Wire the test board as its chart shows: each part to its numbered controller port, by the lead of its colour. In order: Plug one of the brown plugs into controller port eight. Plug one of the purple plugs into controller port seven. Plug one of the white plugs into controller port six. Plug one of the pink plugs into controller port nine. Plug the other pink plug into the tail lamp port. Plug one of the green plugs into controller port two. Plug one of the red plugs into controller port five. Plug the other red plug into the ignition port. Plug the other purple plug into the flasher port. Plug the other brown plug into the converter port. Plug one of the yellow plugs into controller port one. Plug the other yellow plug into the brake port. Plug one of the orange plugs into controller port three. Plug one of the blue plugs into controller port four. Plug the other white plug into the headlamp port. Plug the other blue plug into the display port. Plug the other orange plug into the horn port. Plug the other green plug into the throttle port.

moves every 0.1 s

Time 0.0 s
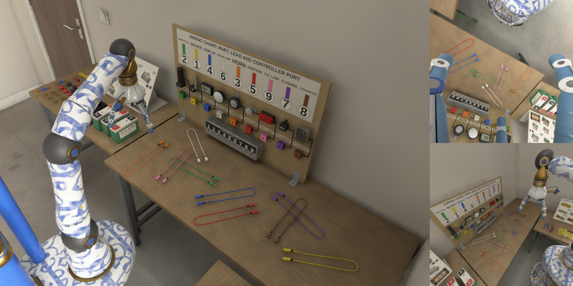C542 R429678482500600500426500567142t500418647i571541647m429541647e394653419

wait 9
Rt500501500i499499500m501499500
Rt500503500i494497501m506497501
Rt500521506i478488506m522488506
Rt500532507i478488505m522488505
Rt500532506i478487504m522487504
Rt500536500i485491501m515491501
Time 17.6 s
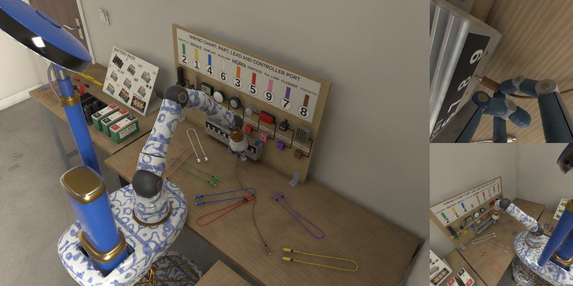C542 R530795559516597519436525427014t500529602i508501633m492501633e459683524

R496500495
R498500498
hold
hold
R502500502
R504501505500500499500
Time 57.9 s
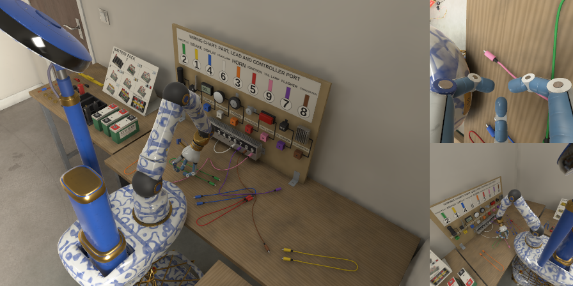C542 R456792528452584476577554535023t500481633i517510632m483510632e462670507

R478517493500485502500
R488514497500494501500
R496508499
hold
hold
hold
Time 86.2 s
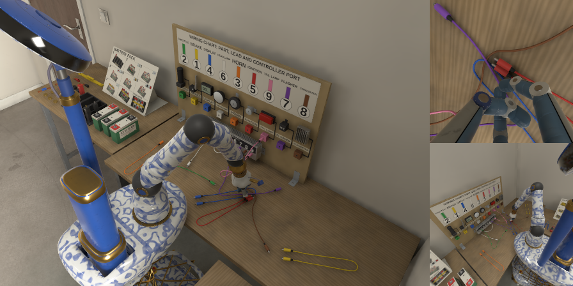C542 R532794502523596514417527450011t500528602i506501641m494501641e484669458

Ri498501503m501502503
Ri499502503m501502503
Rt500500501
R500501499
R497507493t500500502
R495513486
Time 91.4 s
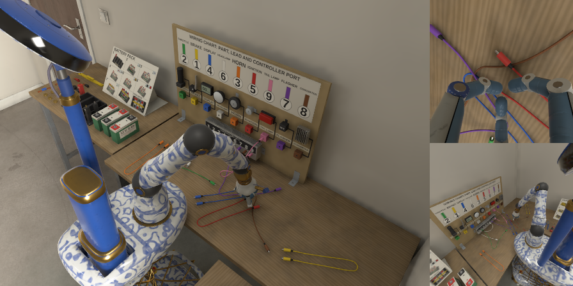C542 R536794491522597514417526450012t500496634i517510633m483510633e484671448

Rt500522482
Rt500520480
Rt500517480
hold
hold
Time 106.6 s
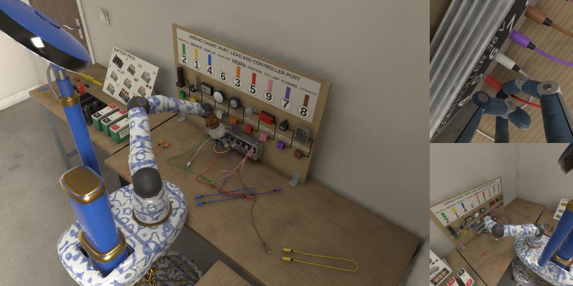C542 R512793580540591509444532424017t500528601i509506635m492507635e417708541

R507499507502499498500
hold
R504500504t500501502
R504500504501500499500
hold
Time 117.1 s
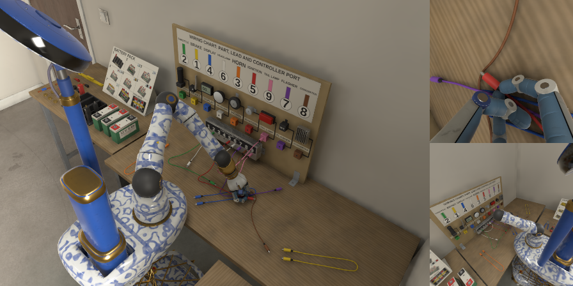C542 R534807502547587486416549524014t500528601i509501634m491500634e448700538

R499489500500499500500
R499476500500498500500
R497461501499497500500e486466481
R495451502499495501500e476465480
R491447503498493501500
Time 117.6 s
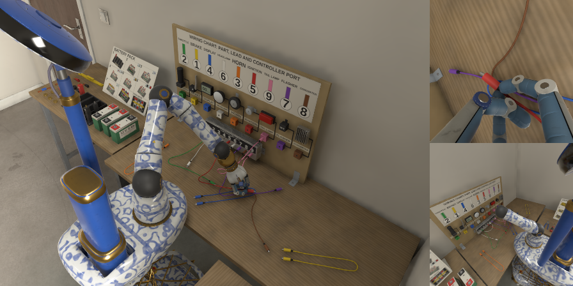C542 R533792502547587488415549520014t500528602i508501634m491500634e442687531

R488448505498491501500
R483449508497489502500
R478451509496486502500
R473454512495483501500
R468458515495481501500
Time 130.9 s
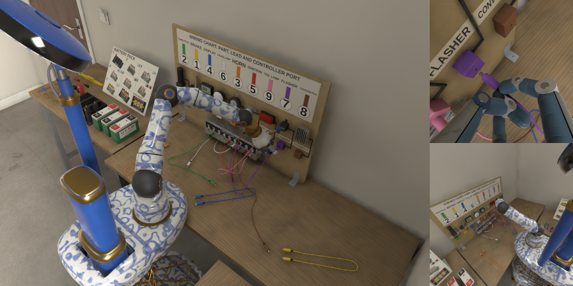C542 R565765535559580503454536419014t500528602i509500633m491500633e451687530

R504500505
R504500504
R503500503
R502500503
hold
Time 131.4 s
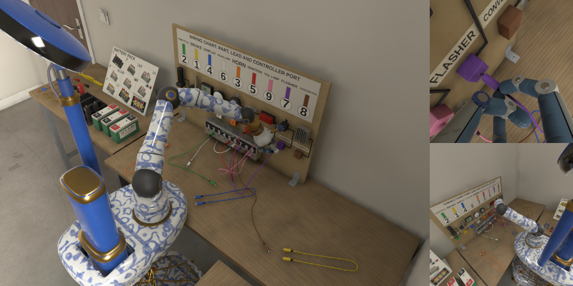C542 R567765536559581501453535419015t500528602i509501633m491501633e452690531

hold
R502499502
R502499503
R504499506
R506499509
R508499510
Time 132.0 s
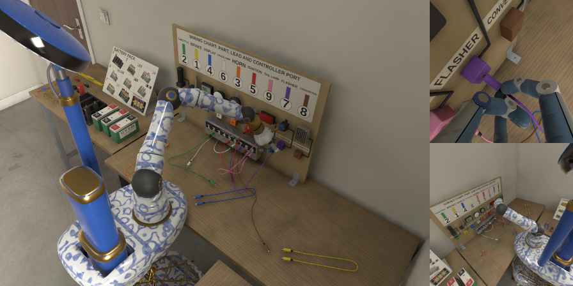C542 R568765537558581501453535419016t500528602i509504634m491504634e453691532

R508500511t500500499
Ri487493490m513492490
R504500506t500500501i487493491m513493491
hold
hold
R500499501t500476524i499497497m501497497
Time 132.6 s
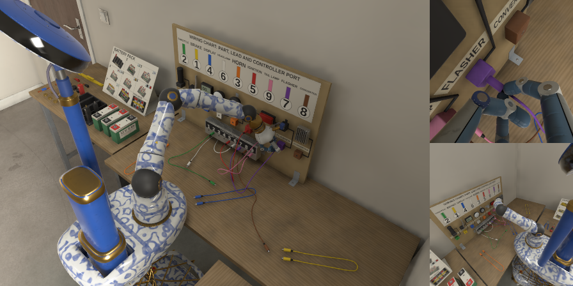C542 R569764539558581501453535419018t500528602i509507635m491507635e453692533

R494496497t500459530i505499497m496499497
R485489489501503500500t500458524i509503496m491502496
R477481481502508501500t500473510i509504496m491504497
R476468476504516502500t500486504i504504500m496504500
R478461472505524503500t500495501
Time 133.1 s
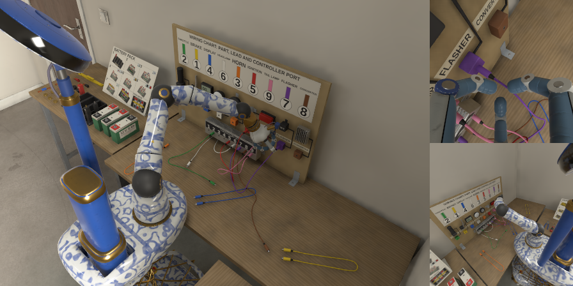C542 R562759534558581499447537424019t500484632i517508631m483508631e445687531

R484475459507530503500
R491496447508533502500i499500501
R496515441509536501500
R497524441509538500500
R497529442509539498500
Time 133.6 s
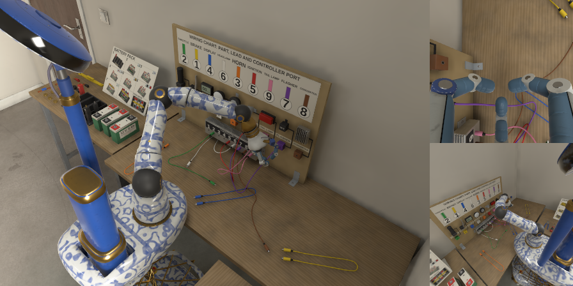C542 R555756506549585479413544477023t500481632i517510633m483510632e444692534

R498532443509540497500
R497533444509540495500
R497534445508539494500
R497534446506537493500
R497535447505536493500
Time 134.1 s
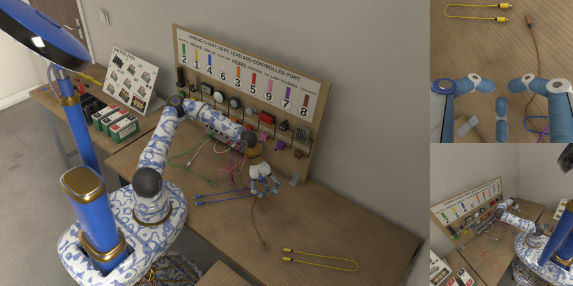C542 R553773476535585462426551545023t500481632i516510633m483510632e459706538

R496537449503533493500e533538501
R496538452502530493500
R497536461501523494500
R498532471501517495500
R499524483500509497500
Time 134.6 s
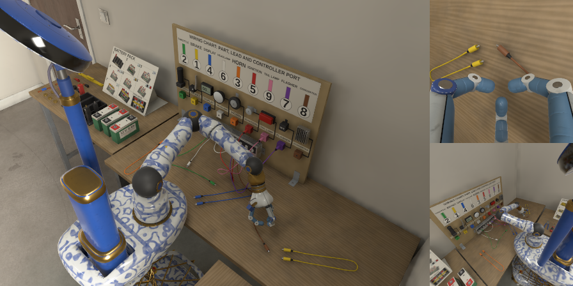C542 R550791454524584451460554574023t500481632i516510633m483510632e475722536

R499516492
R499508497
hold
hold
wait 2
Rt500505504
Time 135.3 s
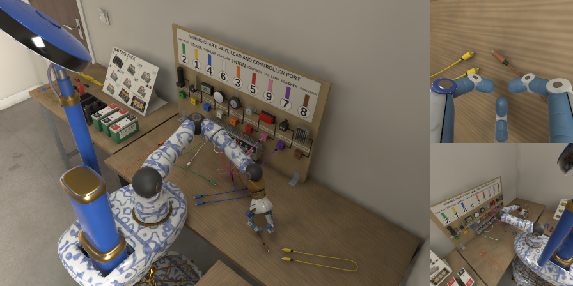C542 R550797451523583450465555576023t500481632i516510633m483510632e476725536

Rt500512505
Rt500518497
Rt500524485
Rt500523484
Rt500521482
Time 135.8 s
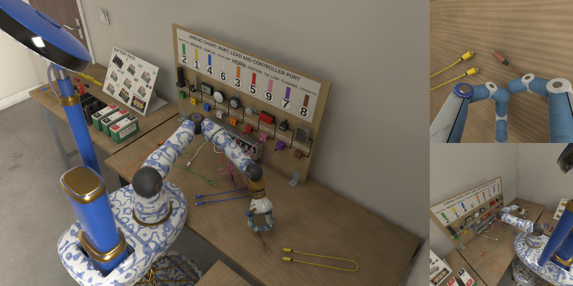C542 R550797451523583450465555576015t500507624i516510633m483510632e476725536

Rt500518481
Rt500515482
hold
hold
R500506489501501500500
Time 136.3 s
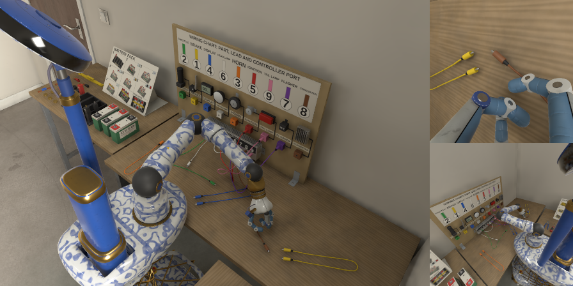C542 R550797451523583450465555576028t500528603i516510633m483510632e476725536

R499512478501503500500
R499514472500503500500
R498513475500503500500
R498513484
R499512494
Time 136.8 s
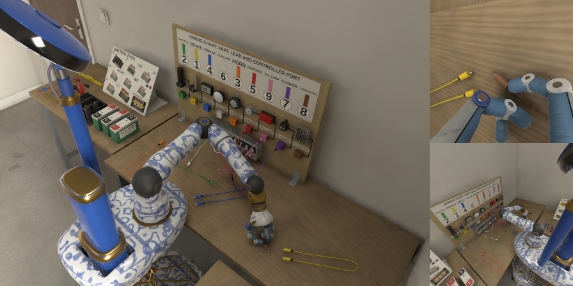C542 R549804439520584450468554578029t500529602i516510633m483510632e485726530

R500509500
R500505500t500500499
R500503500
R500502500
hold
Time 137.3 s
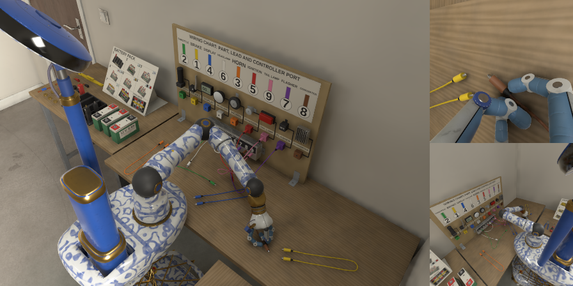C542 R549807439521584450468554578029t500529601i516510633m483510632e486728530

Rt500500501
hold
Rt500500501
Ri492495502m508495502
Ri490494500m509495501
Ri489494497m510494498
Rt500500499i488493493m512493494
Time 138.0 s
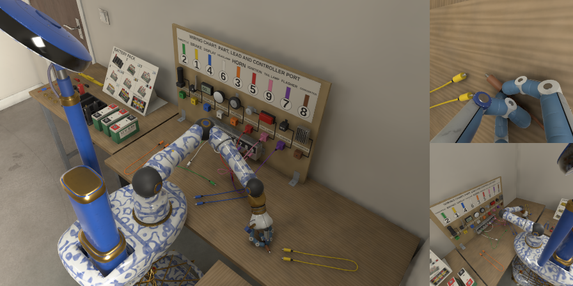C542 R549807439521584450468554578017t500529602i509505634m490505634e486728530

Ri487493492m513493493
Ri487494491m513495492
hold
Ri487498491m513499493
Rt500500501
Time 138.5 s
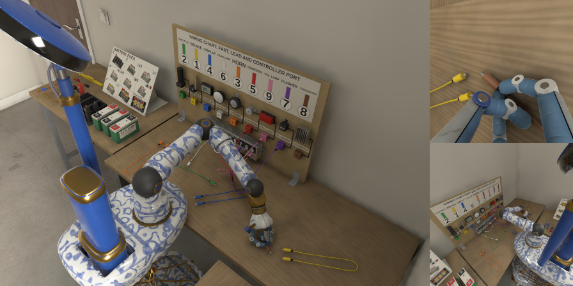C542 R549807439521584450468554578015t500529601i508500633m491500633e486728530

hold
hold
R500488502
R501475505500499500500e493489503
R504462514499490503500e486479506
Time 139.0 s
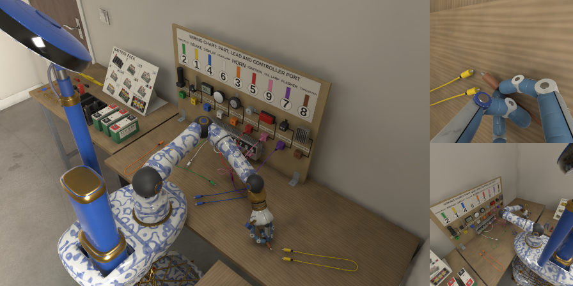C542 R549800441521584450466554577015t500529602i508500633m491500634e484725531

R508455524498480507500e481473507
R511455533496473509500e477470507
R512460538494468510500e475471506
R513466542493465510500
R513471542492465509500
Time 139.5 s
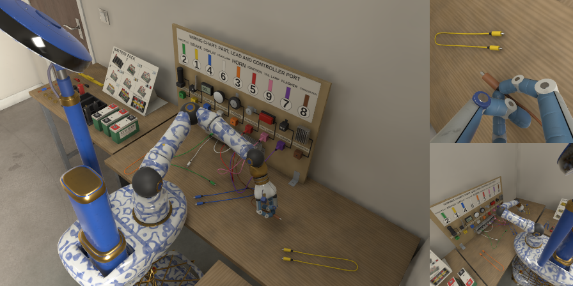C542 R556779460533584457424550541015t500529602i508500633m491500634e472710534

R513475542490465508500
R512477542489465507500
R511479542489465505500
R511479543489466503500
R511480543488466501500
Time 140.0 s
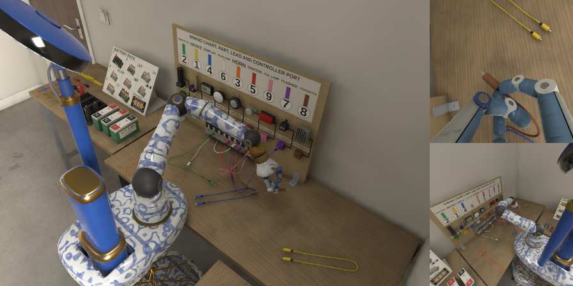C542 R563767483549580466413543477015t500529602i508500633m491500634e460699535

R511480544488465500500
R511480546488465499500
R512482547489466497500
R515495545490467495500
R518507541491469495500
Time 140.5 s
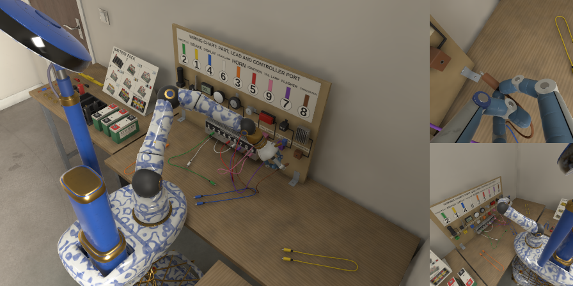C542 R571760507567573486446535424015t500529602i508500633m491500634e453687529

R523512533493477495500
R524511526496485496500
R520509518
R514505510
R507503505
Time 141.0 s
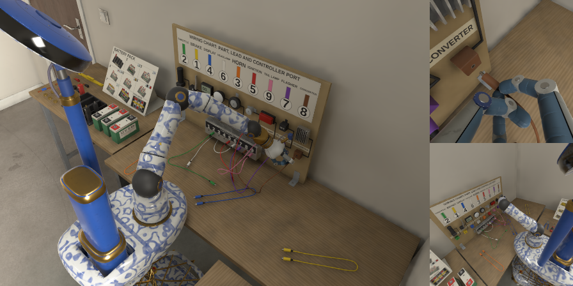C542 R581765518572569494462532413014t500529602i508500633m491500634e461686526

hold
hold
R500499499501499500500
hold
R500500499500500500500
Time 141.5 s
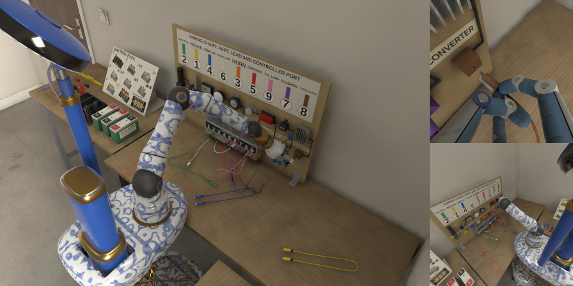C542 R581765518572569496463533413015t500529602i508500633m491500634e462685524

hold
hold
hold
R504500503499501501500
R506499507498502502500
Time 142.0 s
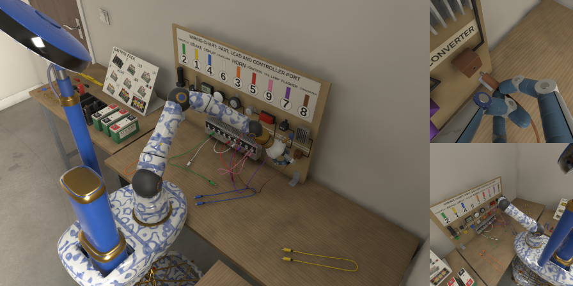C542 R582765518571570494462531413014t500529602i508500633m491500634e462687526

R506500508498502501500
R504500506
R504500504
R503499503
hold
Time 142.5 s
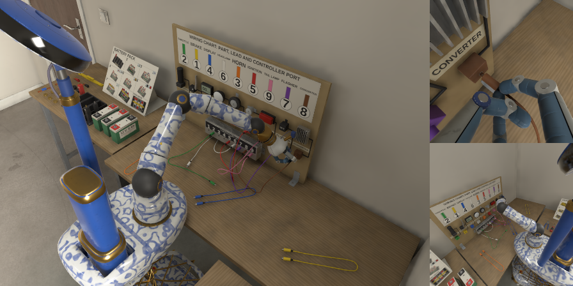C542 R584765521570571492460530413015t500529602i508501633m491501634e463693530

R502499502
hold
hold
R502500502
R502500503
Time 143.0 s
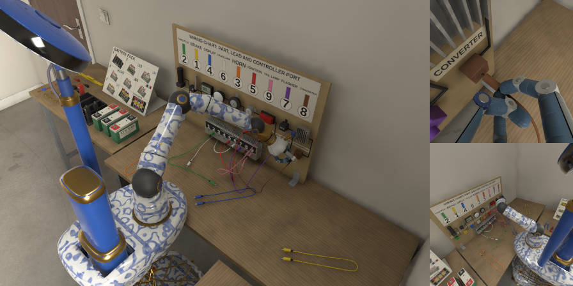C542 R584765521570571492460530413015t500529602i508502634m491502634e463694531

R504500505
R506499507
R507499509
R507499510
R506500509
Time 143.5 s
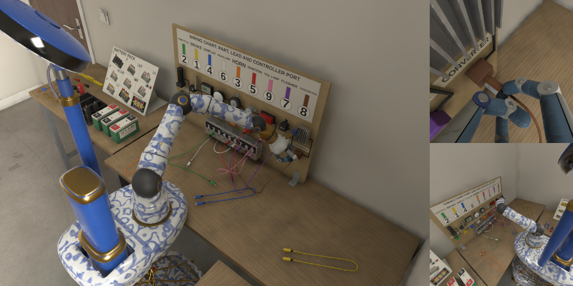C542 R586764523570571492460530413017t500529602i508506635m491506635e463696532

Rm513493491
Rm513492491
Ri487492490
R503500504t500489514i497497498m504496497
R499498501t500461530i502499498m499499497
R493496497t500458527i508502497m494502496
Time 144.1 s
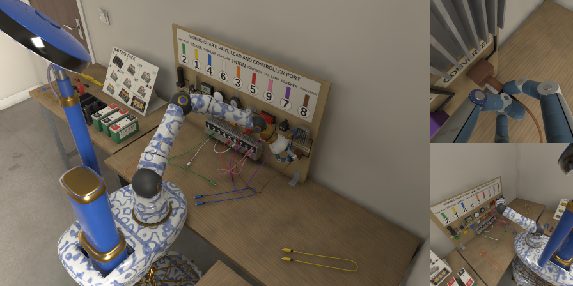C542 R586764523570571492460530413014t500523610i508506635m491507635e463696532

R484491490501501501500i510504496m492503495
R477484483502504503500t500482506i506505498m494504498
R475471479503507505500t500492502i503503501m497502501
R476462476505511508500
R481468464507514510500i499500501
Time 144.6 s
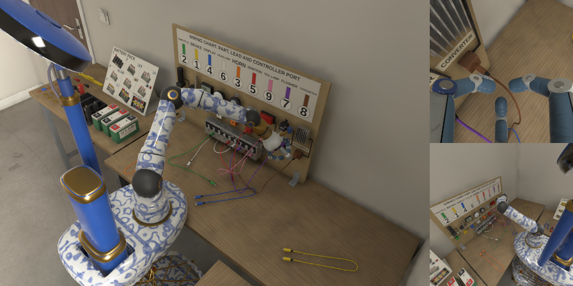C542 R575753515565575490451532419023t500482633i518510633m483509632e454687529

R486484452508515511500t500499500
R490502444509515510500
R491512444509514509500
R493516451507512508500
R495515461505509506500
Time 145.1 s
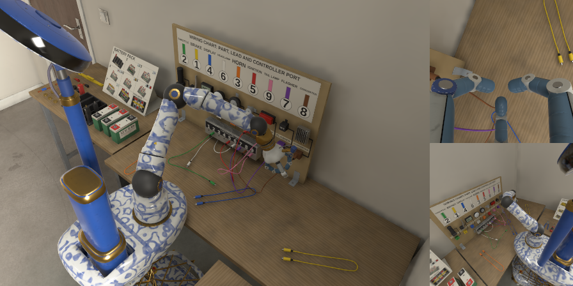C542 R568753489549586488428533439022t500481633i517510633m483509632e461680520

R496511473503506503500e513499493
R497507482502503502500e507500496
R498504491
hold
hold
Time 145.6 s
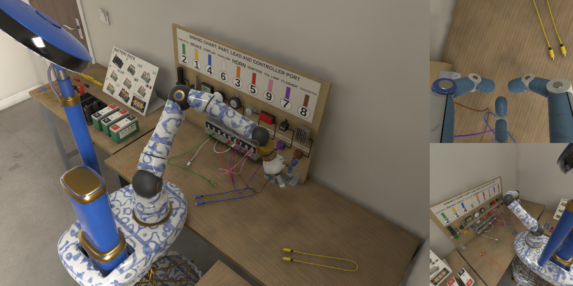C542 R567757480546588489424532444022t500481633i517510633m483509632e465679517

hold
R501499501
R506498502501501497500
R514496505504503493500
R524493509506505489500
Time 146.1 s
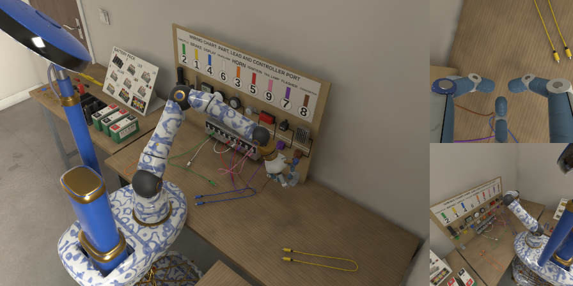C542 R571756482551585490424539448022t500481633i517510633m483509632e465679517

R532489512509507484500
R539484513511510480500
R543478510514514477500e507495491
R544473506516518474500e508494488
R541468497519524473500e508493487
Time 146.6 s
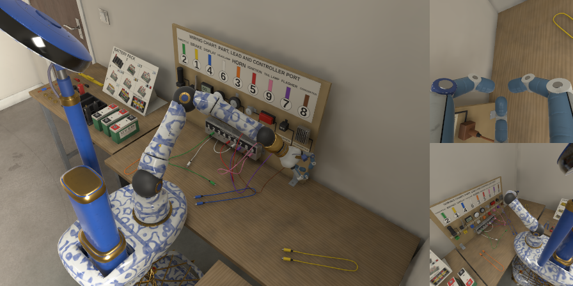C542 R593745486578562490437575479022t500481633i516510633m483509632e469679514

R534468487521530473500e508494486
R524472478523535475500e509493485
R511481467526541479500e511495485
R500495456529548483500
R493517444533554487500
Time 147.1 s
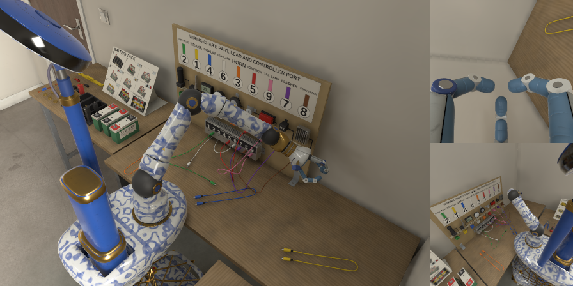C542 R600736468577543453482585549022t500481633i516510633m483509632e475676506

R493534435534556489500e540516476
R493545432533554490500e547521468
R490551435531552491500e547522461
R483552443530551492500e543522455
R478552451530550494500e537522450
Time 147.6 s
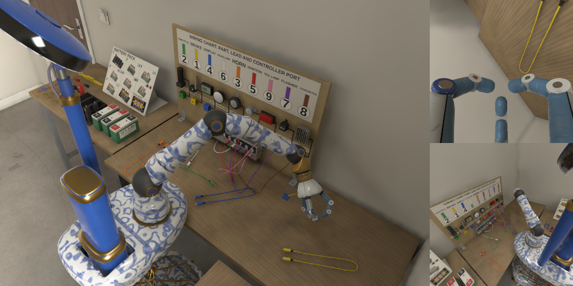C542 R591762435527569433560543568022t500481633i516510633m483509632e497686489

R475548461529549496500e530522448
R474542470528547497500e525521446
R475535478527544499500e518519447
R478527484526540500500e513518449
R482518488524535501500e508516452
